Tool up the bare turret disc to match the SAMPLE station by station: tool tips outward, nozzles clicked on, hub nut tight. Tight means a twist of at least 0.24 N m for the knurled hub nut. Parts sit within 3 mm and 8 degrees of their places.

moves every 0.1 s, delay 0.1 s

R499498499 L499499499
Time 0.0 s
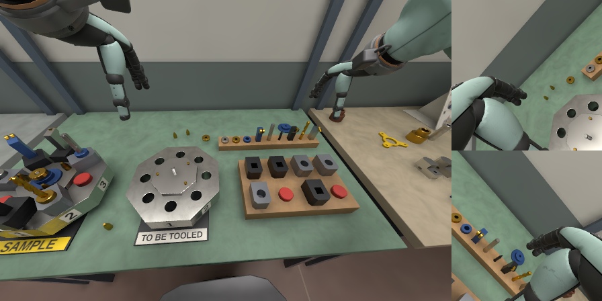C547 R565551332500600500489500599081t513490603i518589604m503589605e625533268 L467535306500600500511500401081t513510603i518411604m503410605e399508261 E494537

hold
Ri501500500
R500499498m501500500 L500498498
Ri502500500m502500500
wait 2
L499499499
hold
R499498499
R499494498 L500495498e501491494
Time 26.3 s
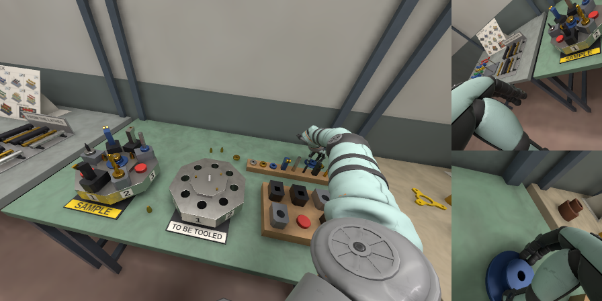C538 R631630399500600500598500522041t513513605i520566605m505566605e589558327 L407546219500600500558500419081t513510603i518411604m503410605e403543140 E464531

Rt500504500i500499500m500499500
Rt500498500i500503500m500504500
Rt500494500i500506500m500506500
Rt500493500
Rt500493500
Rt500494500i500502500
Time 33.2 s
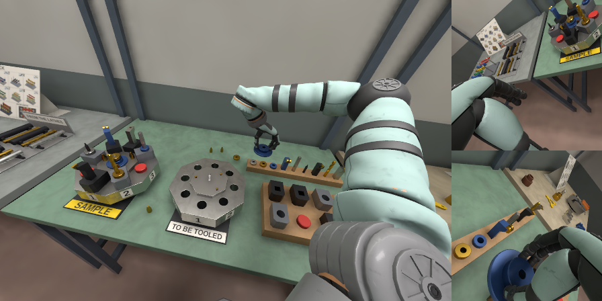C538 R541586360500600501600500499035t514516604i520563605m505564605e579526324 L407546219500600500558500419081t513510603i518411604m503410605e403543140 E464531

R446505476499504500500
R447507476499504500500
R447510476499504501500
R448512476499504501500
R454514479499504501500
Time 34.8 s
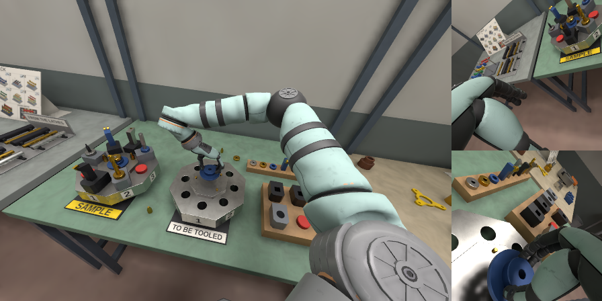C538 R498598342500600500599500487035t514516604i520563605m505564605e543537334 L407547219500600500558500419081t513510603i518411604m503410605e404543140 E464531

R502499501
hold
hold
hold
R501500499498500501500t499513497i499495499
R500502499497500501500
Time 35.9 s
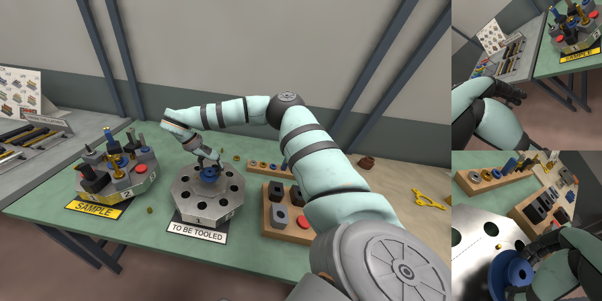C538 R498602342499600497599501487035t513516604i520563605m505564605e543540334 L407547219500600500558500419081t513510603i518411604m503410605e404543140 E464531

R501513500
R501511499
R501508499
R501505499
R501503499
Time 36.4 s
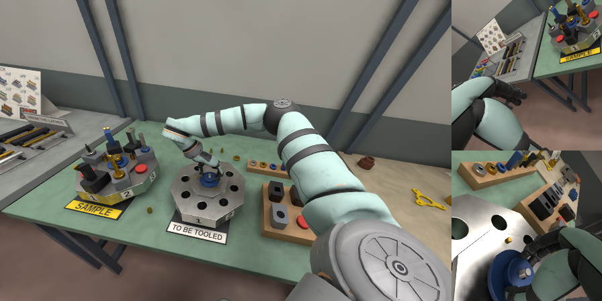C538 R498608342499600497599501487035t513516604i520563605m505564605e543544335 L407547219500600500558500419081t513510603i518411604m503410605e404543140 E464531

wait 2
Rt501510499i500496500m500495499
Rt500503500i500499500m500498500
Rt500499500i500501500m500501500
Rt500499500i500501500m500501500
R501500500t500498500i500502500m500502500
Rt500498500i500503500m500502500
Rt500494500i500506500m500506500
Ri500508500m500507500
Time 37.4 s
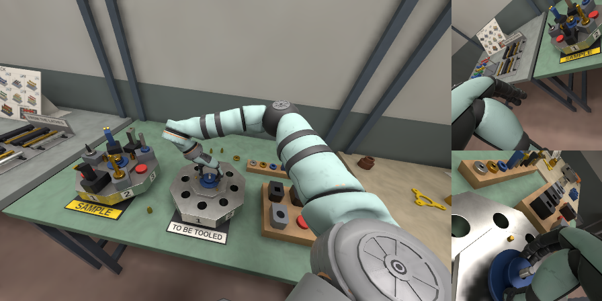C538 R497609342499600497599501487040t513513604i520565605m505566605e543544335 L407547219500600500558500419081t513510603i518411604m503410605e404543140 E464531

Ri500508500m500507500
hold
R502498500i500502500
R503493501500499500500i500498500
R504487505500497500500t500502500i500496500m500498500
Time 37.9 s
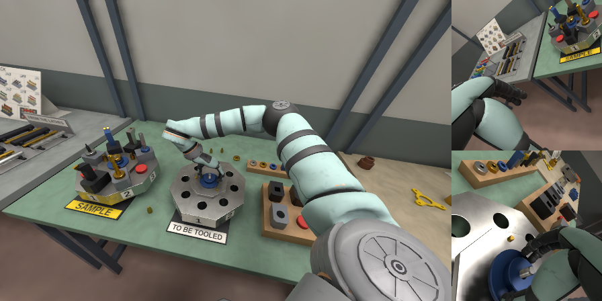C538 R498609343499600497599501488053t513508604i520574605m505573605e543543335 L407547219500600500558500419081t513510603i518411604m503410605e404543140 E464531

R509483514500490500500i500495500m500495500
R516482525500483500500
R522488536501478500500t500504500m500499500
R526496544501474500500t500509499i500496500m500498499
R527502547501471500500t500502500i500498500m500499500e526501500
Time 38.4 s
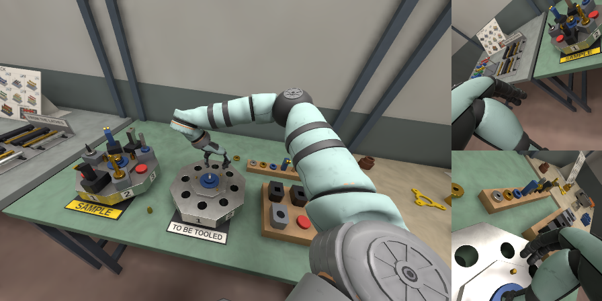C538 R505602356500600497599501517045t513511605i520568605m505570605e550535334 L407547219500600500558500419081t513510603i518411604m503410605e404543140 E464531

R527507547502470500500t500498500i500500501e529506500
R528512546502471500500i500502500
R527515546502471501500i500501500
R527520545502471501500
R527524543502472501500
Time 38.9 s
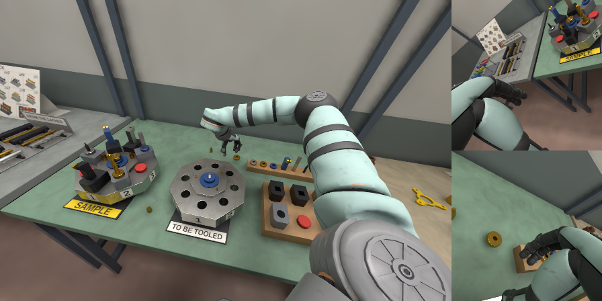C538 R520608382501600498575501567044t513511604i520568605m505568605e565539333 L408546219500600500558500419081t513510603i518411604m503410605e404543140 E464531

R522526536502477501500
R517525528501482501500
R512520519501488501500
R507513510501493501500
R503506503
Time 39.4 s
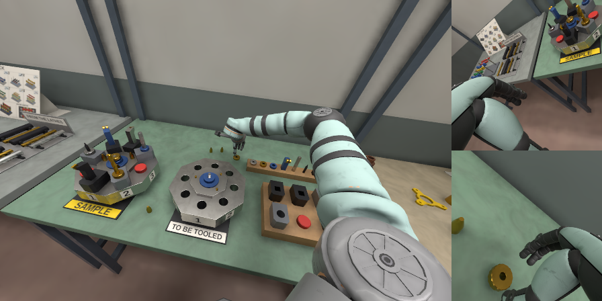C538 R529621398501600499547501588045t513511604i520568605m505568605e571547333 L407546219500600500558500419081t513510603i518411604m503410605e403543140 E464531

R501500500
hold
hold
R499503500
R497507500
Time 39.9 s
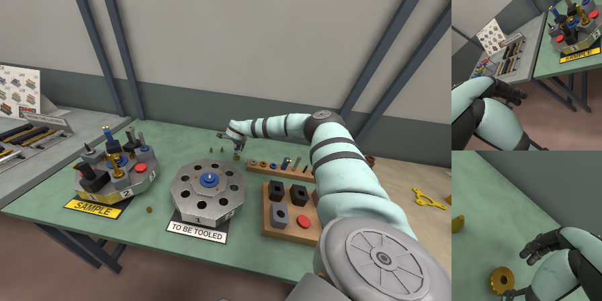C538 R529623399500600500546500589045t513511604i520568605m505568605e571548333 L407546219500600500558500419081t513510603i518411604m503410605e403543140 E464531

R498512500
R499515500
R499512500
R500508499
hold
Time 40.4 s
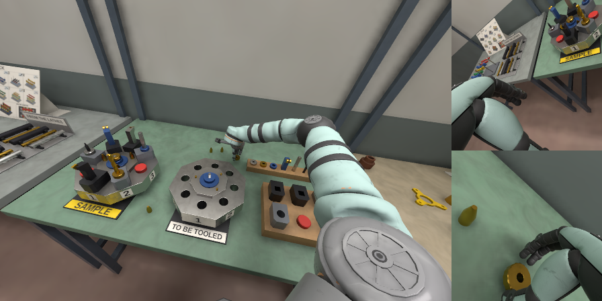C538 R528630399500600499546500589045t513511604i520568605m505568605e568552334 L407546219500600500558500419081t513510603i518411604m503410605e404543140 E464531

hold
hold
Rt500506500i500494500m500494500
R501499499t500511500i500489500m500489500
Rt500502500i500499500m500499500
Rt500505499i499499499m500499499
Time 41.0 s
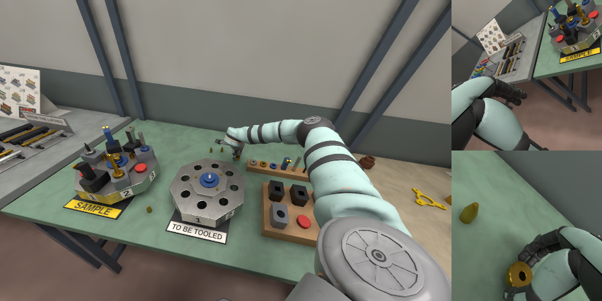C538 R528630399500600500546500589032t513517605i520561605m505562606e568552334 L407546219500600500558500419081t513510603i518411604m503410605e404543140 E464531

Rt501509498i499499499m500498498
Rt501515497i499493499m500493498
Rt501512498
Rm500493499
Rt500511498i500494499m500493499
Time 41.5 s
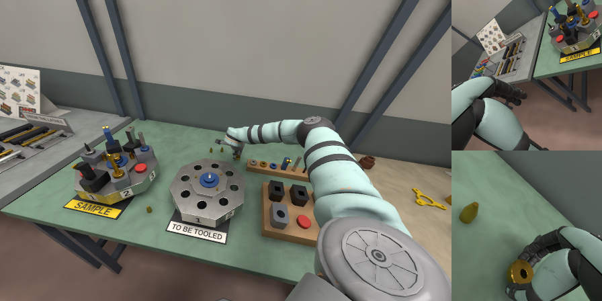C538 R528630399500600500546500589029t513520604i520561605m505562605e568552334 L407546219500600500558500419081t513510603i518411604m503410605e404543140 E464531

Rt500507499i500496500m500495500
Rm500495499
hold
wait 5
R499492498500499500500
R498484496500498500500
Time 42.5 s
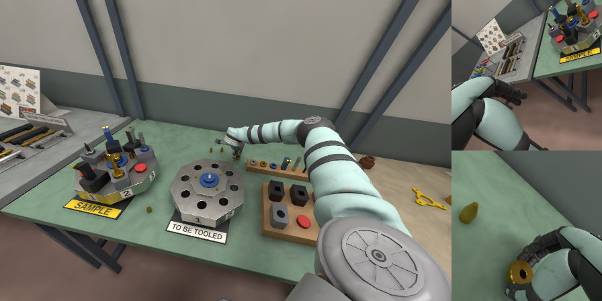C538 R528629399500600500546500589030t513519604i520560605m506562605e569552334 L407546219500600500558500419081t513510603i518411604m503410605e403543140 E464531

R496475490501494500500
R492468482500488500500
R486464472500481500500t500510498
R482464464500475500500t500511498i499496499m500494499
R480466461499473500500t500512497i499495499m500493498
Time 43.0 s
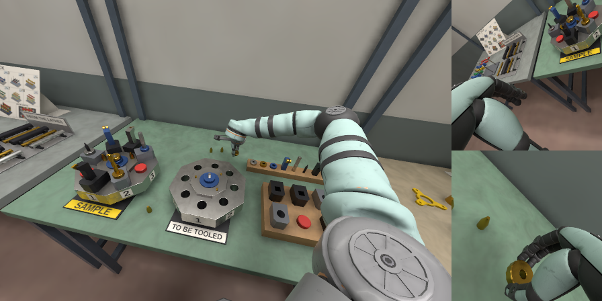C538 R522613387500600501519499598029t513519604i520560605m506562605e579542329 L408546219500600500558500419081t513510603i518411604m503410605e403543140 E464531

R479470460499472500500
R479474459499472500500t500514497i500493499m499491498
R479477459499472500500
R479480460499471501500
R479483459499471501500
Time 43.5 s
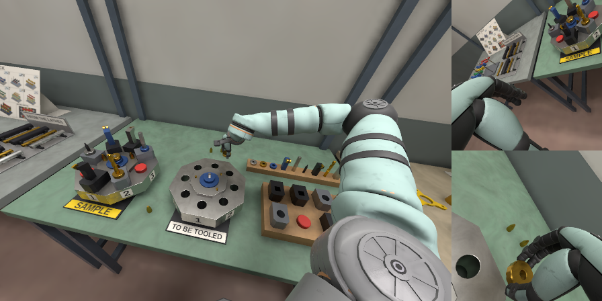C538 R510600365500600501466499594029t513519605i520559606m505561606e588536323 L407546219500600500558500419081t513510603i518411604m503410605e403543140 E464531

R479487459499472500500
R480491460499472500500
R481496464499475500500
R484500470499479501500
R489503479499485501500
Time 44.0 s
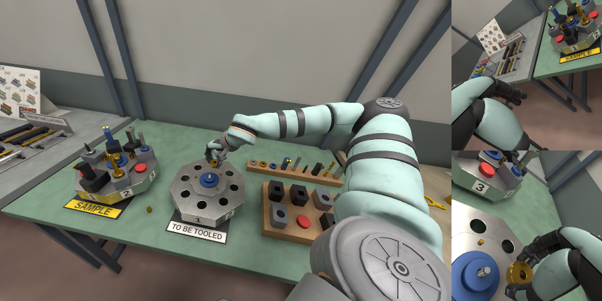C538 R500597345500600501426500567028t513519605i520559606m505561606e589535322 L407546219500600500558500419081t513510603i518411604m503410605e403543140 E464531

R494504487499491500500
R498502493500495500500
hold
hold
R500499497
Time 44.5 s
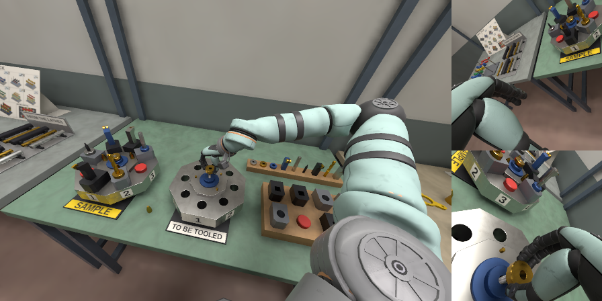C538 R498598342500600500420500560028t513519605i520559606m505561606e588535323 L407546219500600500558500419081t513510603i518411604m503410605e403543140 E464531

R499501496
R499503497
R500504499
R501504499
R501504499
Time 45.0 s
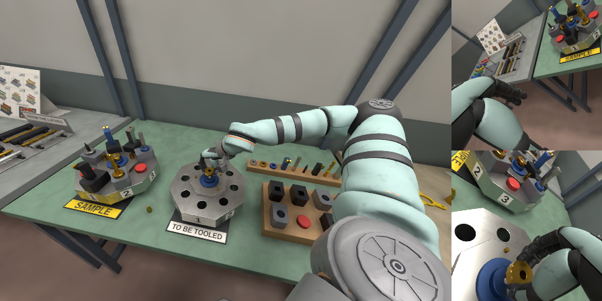C538 R497601341500600500420500560028t513519605i520559606m505561606e588536324 L407546219500600500558500419081t513510603i518411604m503410605e403543140 E464531

R501504499
R501503499
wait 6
Rt502514497i498493498m501492497
hold
hold
R502499499500523500500t500507498i500497499m500496499e486498506
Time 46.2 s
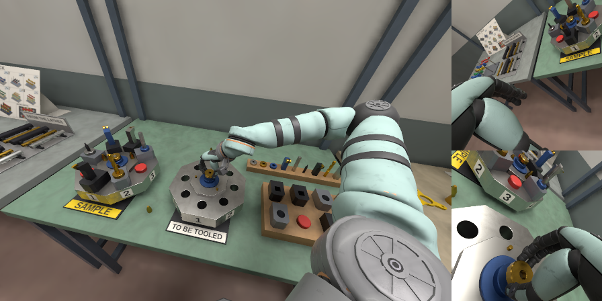C538 R498603341500600500420500560029t513519605i519559605m506561605e588537324 L407546219500600500558500419081t513510603i518411604m503410605e404543140 E464531

R502499499500547500500t499500500i501500500m499500500
R501499499500554500500t499500500
R501499499500554500500t499501500i500499500e451494516
R501498499500555500500t500507499i499497500m500496499
R502498499501555499500t501512497i498494499m500493498
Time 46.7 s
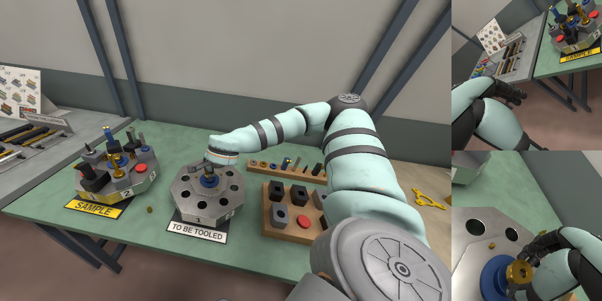C538 R498603341499600499494501600031t513519605i521561606m505564606e567534331 L408546219500600500558500419081t513510603i518411604m503410605e404543140 E464531

R502498499501555499500t502515496i498492498m500492497
R502498498500555499500t501513497m500494498
R502498498500554499500t500512497i499493498
R502498498500553499500
R502498498500554500500t500513497i498492499
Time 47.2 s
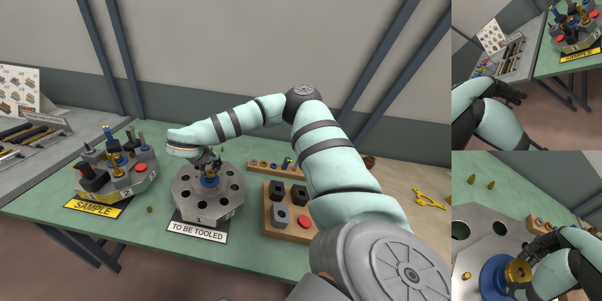C538 R498602341500600500584500554029t514520604i521561605m505562605e547536333 L408546218500600500558500419081t513510603i518411604m503410605e404542139 E464531

R502497498500554500500m500494499
R503498498500553499500t499514497e491512502
R502498497500553500500t499514497
R502497497500554500500t498512497i499494498m500496499
R502498497500554500500t498508498i499496499m500498499
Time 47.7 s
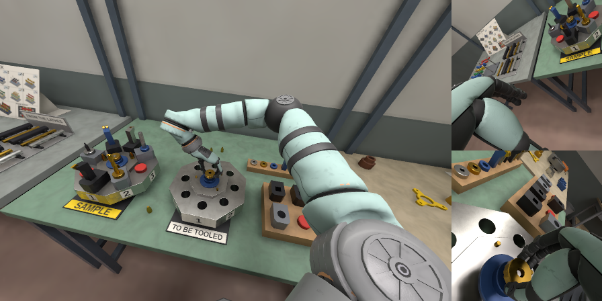C538 R498603341500600500589500455029t515519605i521561606m505561605e545545335 L408546218500600500558500419081t513510603i518411604m503410605e404543139 E464531

R501498497500554500500t499503499i500499500m500499500
R502497497500546501500t500501500i500501500m500501500
R502498498500507501500t501501500i500502500m500503500
R502499499500467501500t503501500i500504500m500504500
R501498499500450500500t502501499i500504500m500504500
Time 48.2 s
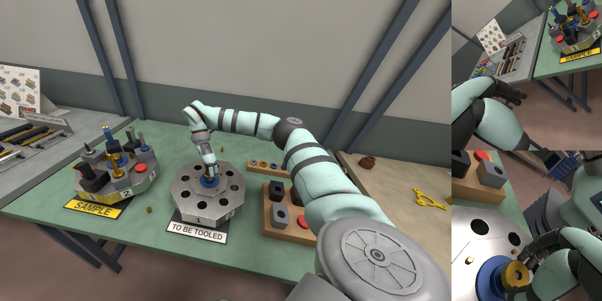C538 R498603341500600500553500415034t514515605i521562605m505562605e549551336 L408546219500600500558500419081t513510603i518411604m503410605e403543139 E464531

R500498499500445500500t500497499i500505500m500505500
R501498499500445500500t498497499m500503500
R502498500500445500500t498497500i500502500
R502498501500445501500t498499500e499480495
R502499500500446501500t499500500
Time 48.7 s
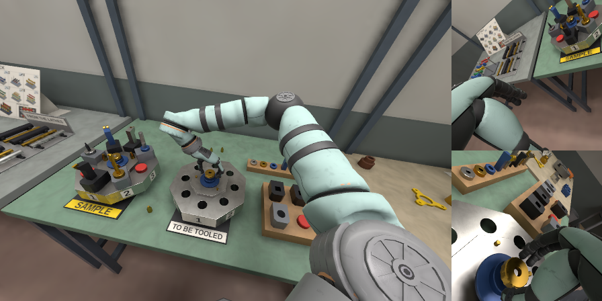C538 R498602341500600499600500503042t514512604i521567605m505567605e543536333 L408546219500600500558500419081t513510603i518411604m503410605e404543140 E464531

R501499500501446500500t499501500i499499500
R501498500501446500500e520491498
R501498499500447500500
R501499500500447500500
R502498500500447501500
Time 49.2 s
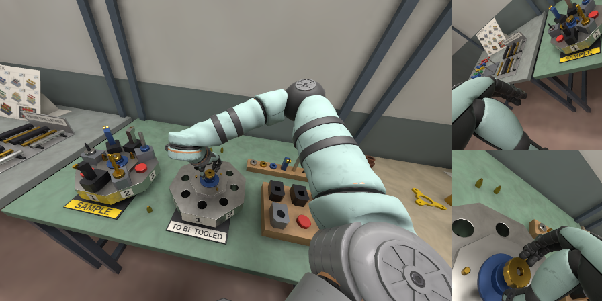C538 R498602341501600500547499588041t513512604i520566605m505567605e556530332 L408546219500600500558500419081t513510603i518411604m503410605e404543140 E464531

R502498499499447501500t500503500i500497500m500497500
R502499499499447501500t500505500i500495500m500495500
R501499500499447501500
R501499500499447501500t500504500i500501500m500501500
R501499500500455501500t500501500i500499500m500499500
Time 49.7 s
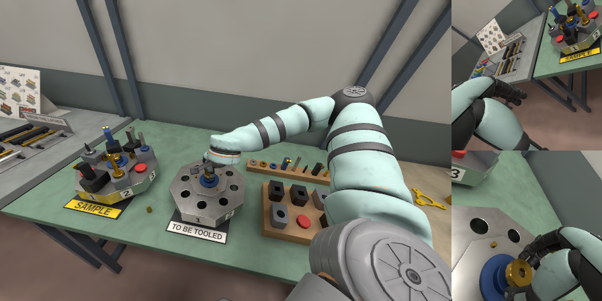C538 R497603341501600500448501585034t513517604i520563606m505564605e582533326 L407546219500600500558500419081t513510603i518411604m503410605e403543140 E464531

R501498500500493501500t500504499i500497499m500497499
R501498500499534501500t501509498i500493499m500493498e479496509
R500499500499551501500t501512498i500492499m500492498
R500498500500555501500
R501498500501556500500t501510498i499493499m500492499
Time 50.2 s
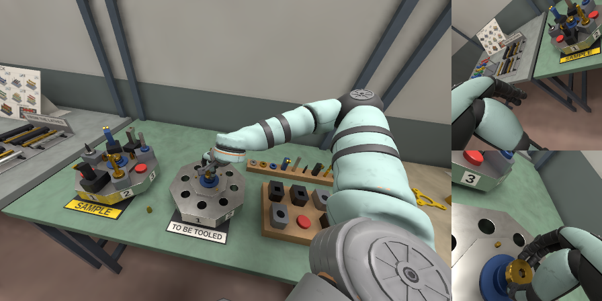C538 R498603341500600499472501596030t513520604i521561605m506564605e572532330 L407547219500600500558500419081t513510603i518411604m503410605e404543140 E464531

R502498499501556499500
R502499499500556499500
R502499499500556500500
R502498498500555500500
R502499498500555499500
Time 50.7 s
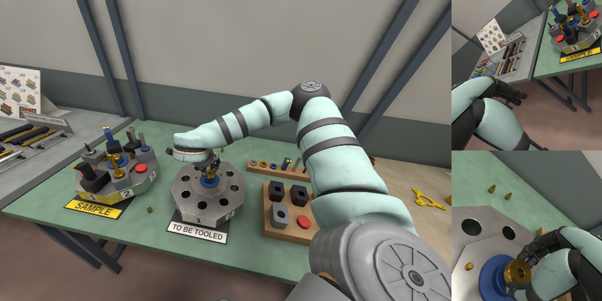C538 R498603341499600500570501572029t514520604i521561605m506562606e549533333 L408547219500600500558500419081t513510603i518411604m503410605e404543140 E464531

R502499498500555499500
R502499497500555500500
R502499497500555500500t498511497m499495498
R502498497500555500500
R502499497500555500500
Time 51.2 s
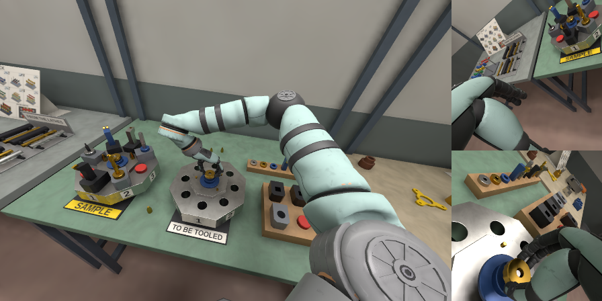C538 R498603341500600500597501476029t515519604i521561605m505561605e544541334 L408547219500600500558500419081t513510603i518411604m503410605e404543139 E464531

R502499497499555500500t498509498i499496499m500497499e517534506
R501498497499555500500t500504500i500499500m500499500
R501498497499547500500t501500500i500501500m500501500
R501499497499509500500t501500500i500502500m500502500
R501499498500468500500t501500499i500503500m500504500
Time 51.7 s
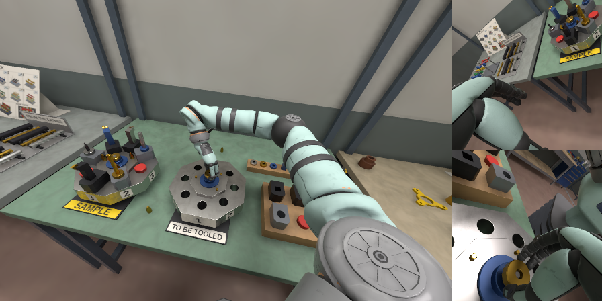C538 R498603341500600500542500409032t514515605i521561605m505560605e552554336 L408546219500600500558500419081t513510603i518411604m503410605e404543139 E464531

R500499498500450500500t501500499i500504500m500504500
R500498498500446499500t500499500i500504500m500504501
R501498499500446499500t499499500i500503500
R501498500500446500500i500502500m500501500e493479495
R502498500500446500500t498499500
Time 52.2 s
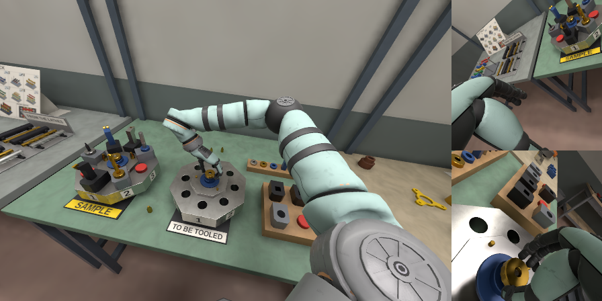C538 R498603341500600500598500482039t516514604i521566605m505566606e543539334 L408547219500600500558500419081t513510603i518411604m503410605e404543140 E464531

R502499500500446500500i499501500
R501499500500447500500t498499500i499500500m500501500
R501498500500447500500
R501498499500447500500
R502499499500447500500
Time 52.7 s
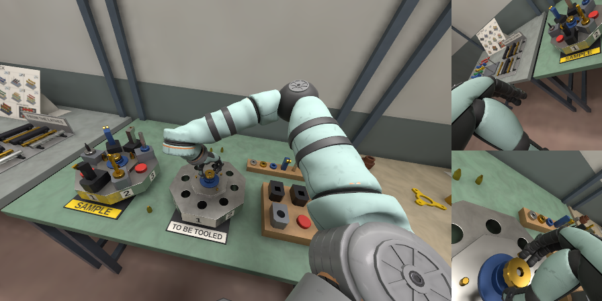C538 R498603341500600500564500577041t513513604i520566605m505566605e552530332 L408546219500600500558500419081t513510603i518411604m503410605e404543140 E464531

R502499499500447501500e544504497
R502498500499447501500t499503500i500497500m500498500
R502498501499448501500t499505500i500495500m500495500
R501499500500447501500t500505500i500495500
R501499500500447501500t500504500i500498500m501500500
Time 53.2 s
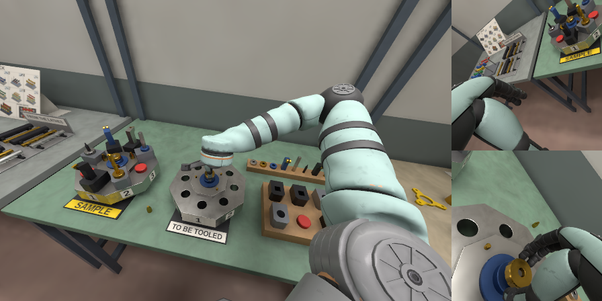C538 R498603341501600500467500594035t512516604i520564605m505564605e577533328 L407546219500600500558500419081t513510603i518411604m503410605e403543140 E464531

R501499499499451501500t500501500m501499500
R501498500499470501500t500505499i499497499m500497499
Rt501509498i499495499m500494498
Rt501511498i499494499m500494498
Rt501511498i500493499m500493499
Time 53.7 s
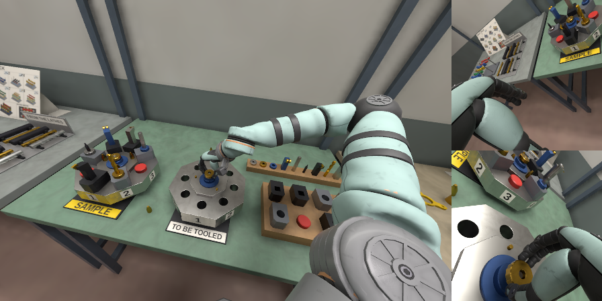C538 R498603341501600500420500560030t513520604i520561605m505563605e586534324 L407546219500600500558500419081t513510603i518411604m503410605e403543140 E464531

R501498500500500501500
Rt500512498m500493499
R501499499500513500500t500512497
R501499499500535500500e479494509
R501499499500549500500
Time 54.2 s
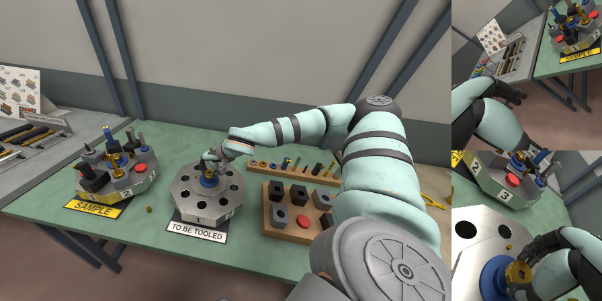C538 R498603341500600500431500572029t513520604i521561605m506563605e583533325 L407546219500600500558500419081t513510603i518411604m503410605e403543140 E464531

R501499500500554500500
R501499500500555500500
R502499499500555499500
R502499499500554499500
R503499498500554499500
